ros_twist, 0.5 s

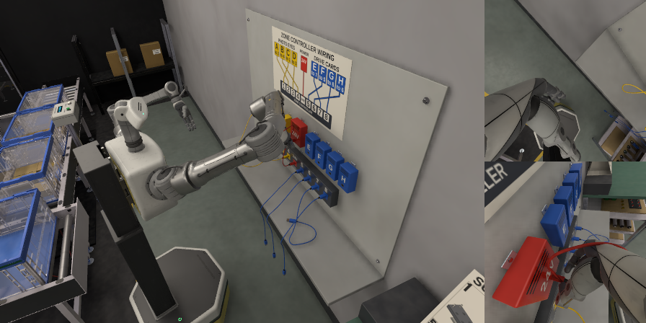R 670 -238 1072, 63 22 -75, -21 -88 -44, 11, tips 17 31 122, 18 71 124, 6 46 80, -11 44 71. L 463 408 990, -24 -89 -38, -37 -28 89, 104, tips 9 10 133, 25 -112 135, 6 -113 135, -11 -113 131. Base. Camera -129 -1095 1856, 42 68 -60, 81 -58 -10

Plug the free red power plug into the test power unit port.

right_twist: {linear: {x: -0.019, y: 0.031, z: 0.072}, angular: {x: 0.00, y: 0.00, z: 0.00}}
right_gripper: {position: 0.011}
right_thumb: {thumb_x: 0.000, thumb_y: 0.000, thumb_z: 0.000}
right_index: {index_x: 0.000, index_y: 0.000, index_z: 0.000}
right_middle: {middle_x: 0.000, middle_y: 0.000, middle_z: 0.000}
right_ring: {ring_x: 0.000, ring_y: 0.000, ring_z: 0.000}
left_twist: {linear: {x: 0.001, y: 0.000, z: 0.000}, angular: {x: 0.00, y: 0.00, z: 0.00}}
left_gripper: {position: 0.104}
left_thumb: {thumb_x: 0.000, thumb_y: 0.000, thumb_z: 0.000}
left_index: {index_x: 0.000, index_y: 0.000, index_z: 0.000}
left_middle: {middle_x: 0.000, middle_y: 0.000, middle_z: 0.000}
left_ring: {ring_x: 0.000, ring_y: 0.000, ring_z: 0.000}
cmd_vel: {linear: {x: 0.000, y: 0.000}, angular: {z: 0.000}}
